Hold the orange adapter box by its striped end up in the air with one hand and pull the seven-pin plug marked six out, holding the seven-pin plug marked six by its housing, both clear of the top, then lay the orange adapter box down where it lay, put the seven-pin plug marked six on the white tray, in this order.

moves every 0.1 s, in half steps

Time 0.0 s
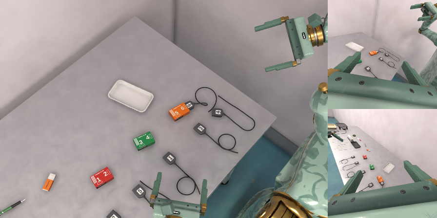C561 R565700409406533491478462590110e646729460 L509729325517528595598498483110e521781257

R502498499
L502498499
R502498499e494500501 L502496499e489502502
R502498499e487502506 Le479504504
R500498500e481502507 Le473508505
Re478502507 Le468508506
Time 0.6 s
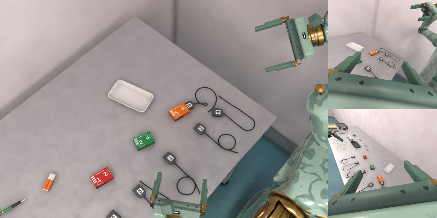C561 R565700409406534491478462590110e644729460 L509729325517528594599498483110e518782258

Re476502508 Le465510505
Re478504507 Le465508505
Re480504505 L503498501e467508504
R500498500e482504504 Le474508504
R500500500e486504504 L502500499e480506503
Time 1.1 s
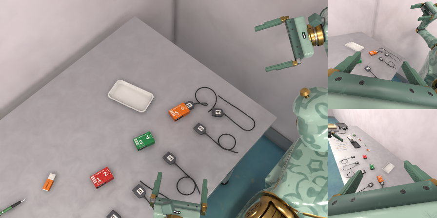C561 R565700409406534491478462590110e639731462 L509729325517528594599498483110e509783259

Re492504503 Le487506501
R502502499
hold
hold
hold
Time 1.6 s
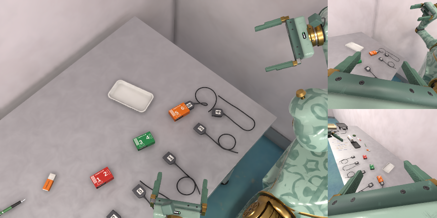C561 R565700409406533491478462590110e638731462 L509729324517528594599498483110e508784259

R500500500
L501502502500500500468
L500506512498504501500
L500514526497506502500
L497526549492512505500
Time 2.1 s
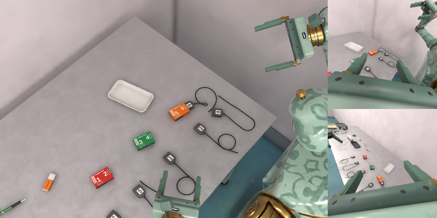C561 R565700409406534491478462590110e638731462 L509730327519529594598498481078e508784260

L496538569489516509500
L493544584487520510500
L493546591486522508500e474476519
L493546591486522508500e467472530
L493546591487522510500e464472541
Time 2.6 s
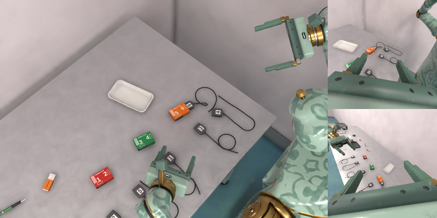C561 R565700409406534491478462590110e638731462 L508742349533542584593503462078e502778263

L491548592487520510500e463474551
L490548591487520510500e464480567
L492550590486522508500e468486577
L492552590486522508500e472488583
L493554587487520510500e478490586
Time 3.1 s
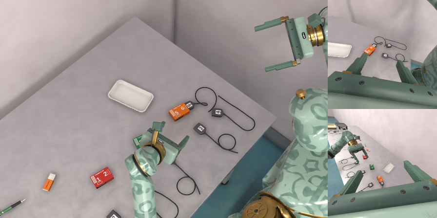C561 R565700409406534491478462590110e638731462 L506756373545556570582504443078e493773281

L493554587486520511500
L493556587486522511500
L493560584487522510500
L493566580487522510500
L494570574487520510500
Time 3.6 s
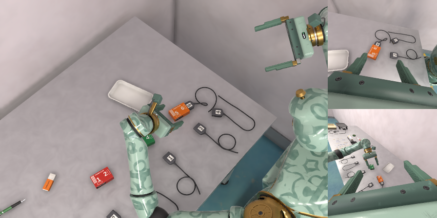C561 R565700409406534491478462590110e638731462 L505772395552568552568503427078e490769304

L494572567487520510500
L496568559487518510500
L496552543491514508500
L499534524496508505500
L499516510
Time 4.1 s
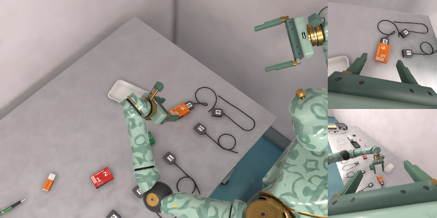C561 R565700410406534491478462590110e638731462 L503786408554576537557500418078e493766320

L499504503498500501500
hold
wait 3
L502498499
hold
hold
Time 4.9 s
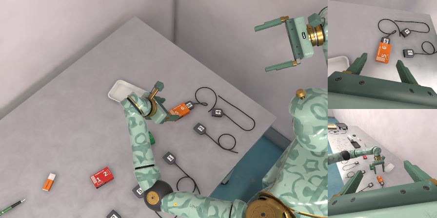C561 R565700409406534491478462590110e638731463 L503788409553576536557500418078e493766321

L504508500500502500500
L508520502
L514538503500502500500
L519552505500504500500e514534503
L520552506
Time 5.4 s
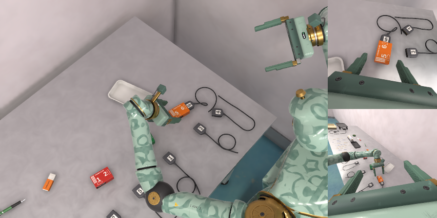C561 R565700409406534491478462590110e638731462 L506795410554576535555500416078e494770321

L519542507500502500500
L513526506
L508512505
L503504501
hold
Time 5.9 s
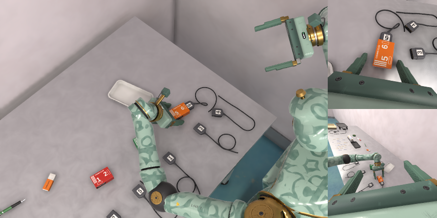C561 R565700409406534491478462590110e638731462 L509802411555576534554500416078e496774322

hold
L502500499500500500460
L502500499500500500460
L502500499500500500460
L501500497500500500460
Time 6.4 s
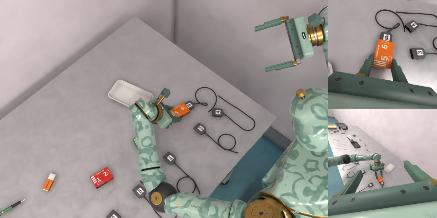C561 R565700409406534491478462590110e638731462 L509802411554576535554500416045e496774322

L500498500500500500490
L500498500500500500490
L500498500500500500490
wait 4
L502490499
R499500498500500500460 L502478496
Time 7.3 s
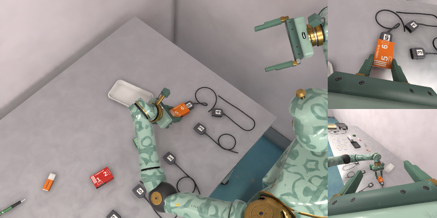C561 R565700409406534491478462590110e638731462 L509801411554576535554500416045e496774322

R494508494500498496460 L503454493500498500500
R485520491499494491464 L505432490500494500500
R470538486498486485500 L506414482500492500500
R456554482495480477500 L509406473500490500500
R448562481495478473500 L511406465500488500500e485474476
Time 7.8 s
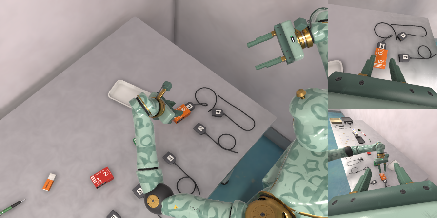C561 R559708407412544482465467588060e632734462 L510783407552576538559500419035e493767319

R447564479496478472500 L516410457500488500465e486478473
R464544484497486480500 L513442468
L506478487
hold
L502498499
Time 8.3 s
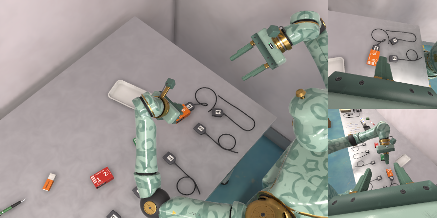C561 R551717404421555472452474584060e625737461 L512771402550576541563500423000e491764315

hold
L502498499500500500538
L498504501
L495512503500502500540
L488528507500502500538
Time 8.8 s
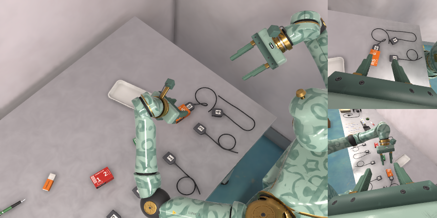C561 R551717404421555472453474584060e625737461 L512772402550576541563500422055e491764315

L481546512500504500523
L478558514500504500500
L476560515500506500500
L480550513
L485532507500502500500
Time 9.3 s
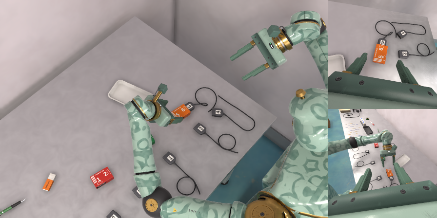C561 R551717404421555472453474584060e625737461 L506786406552576538559500420078e492768317

L494516501
hold
L500500500
hold
hold
L503504501
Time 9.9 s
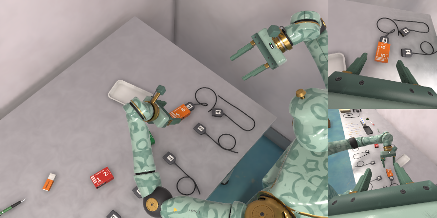C561 R551717404421555472453474584060e625737461 L505788406552576538559500420078e492768317

L507512503
L510530505
L517546508
L518550510
L518544510
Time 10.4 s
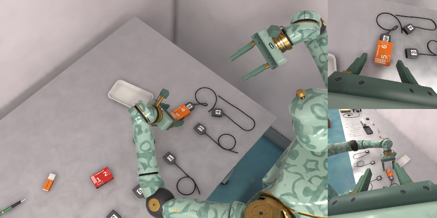C561 R551717404421555472453474584060e625737461 L508798408552576538559500419078e494773317

L514532508
L508518505
L504508502
hold
hold
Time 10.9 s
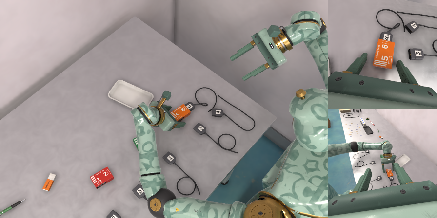C561 R551717404421555472452474584060e625737461 L510802409552576538559500420078e496775318

L503500501500500500460
L502500499500500500460
L502500499500500500460
L502500499500500500460
L502500499498500501490
L502500499498500501490
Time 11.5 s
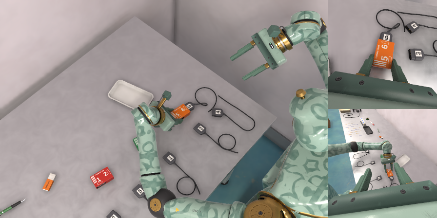C561 R551717404421555472453474584060e625737461 L510802409552576539559500420045e496776318

L502500499500500500490
hold
hold
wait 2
L500492500e503502505
L501480497
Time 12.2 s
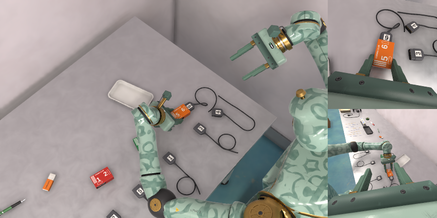C561 R551717404421555472452474584060e625737461 L510801409552576539560500420045e496776318

L504456495500498500500
L504432491500496500500
L506414482500494500500
R501500497 L509406476500492500500
R495508496500496496500 L512406467500492500500
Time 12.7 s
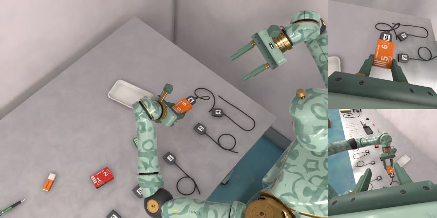C561 R551717404421555472453474584060e625737461 L511784406549577541563500423045e493769316

R488518491499494491500 L515408460499492498500
R474534485498488485500 L517414452499492498500e487476475
R464548480497484480500 L521420442500492500500
R457558477497480476500 L524430433500492500500
R456562475498478473500 L526436428500492500500
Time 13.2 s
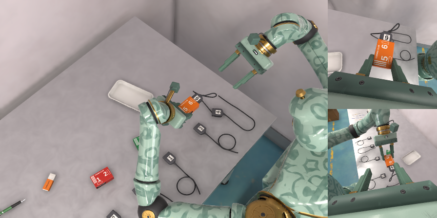C561 R544727400434565462439484578060e618740459 L515762392546577545570500428045e489762308

R460560473496478474500 L526442428499492498500
R464554473497482476500 L523450431499494498500
R476540480498486482500 L519464451499496498500
R486524485498492489500 L513478468500498500500
R496510493 L508488486
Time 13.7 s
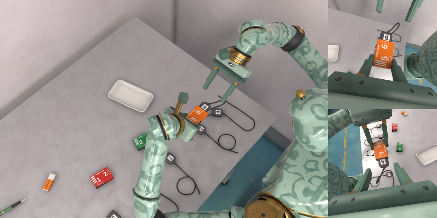C561 R535740394454574451426499568060e608742454 L520751378543577547574500432045e487759299

hold
R502500499500500500500
hold
hold
hold
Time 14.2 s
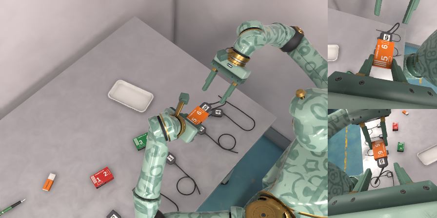C561 R535740394455574451426500568060e608743454 L520751377543577547574500432045e487758298

R498504497
R492514491
R487526482
R481534477502498499500
R481534477 L501498497502500499500
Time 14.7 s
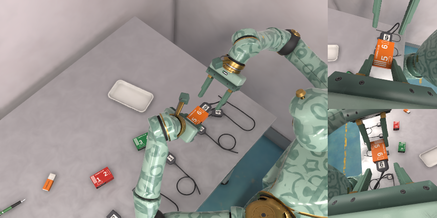C561 R532746390456575451426500567060e605745453 L520751377543577547574500432045e487758298

R484528482
R492518486
R496508493
R500504496
hold
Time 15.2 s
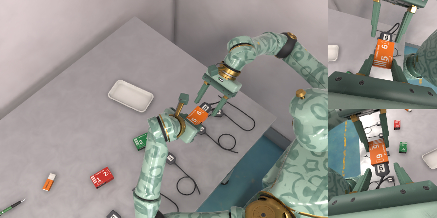C561 R530750388455575451426500567060e603747451 L520751377544576548574500432045e487759298

hold
R501498502501500502460
R501498502501500502460
R502498499500500500460
R502498499500500500490
R502498499500500500490
R502498499500500500490
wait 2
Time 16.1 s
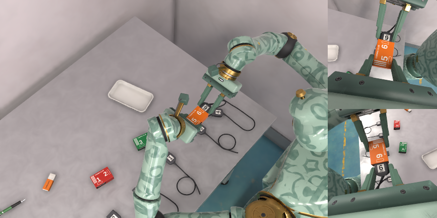C561 R530750388455575451426499567034e603747451 L520751377544576548574500432045e487759298

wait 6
R504498500
R507498503
R510498508
R516498514 L499500498498498501500
R523496521
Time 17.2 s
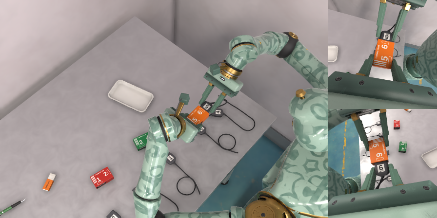C561 R531750390455575451426499567034e605748452 L521751377544576548574500432045e487759299

R525496525
R520496521500500500500
R514500515
hold
R503498501
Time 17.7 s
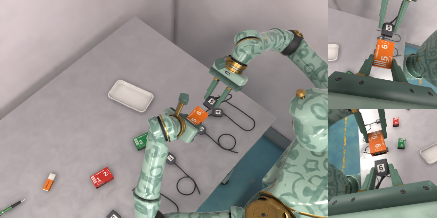C561 R535750394455575451426499567034e610748455 L520751377543577547574500433045e487759298

R502498499
hold
L501500502
L498508508500502500500
L490522518500504500500
L482542535502508499500
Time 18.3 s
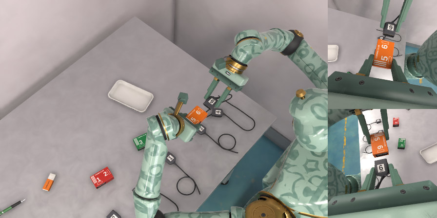C561 R535750394455575451426499567034e610748455 L519753379544577547573500432045e487759299

L475558551502510499500e508528528
L474570564500512500500e511530540
Re496508498 L476576571501512502500
L479578572501512502500
L481580568501512502500
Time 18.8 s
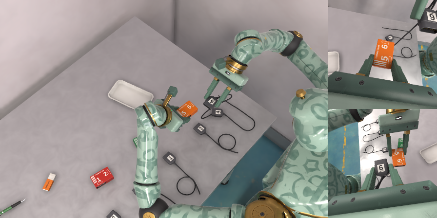C561 R535750394455575451426499567034e609749455 L513772396549576541565499424045e490766309

L483584564501512502500
L485588559502512499500
L486588549502512499500
L490582537501510502500
L495566522501506502500
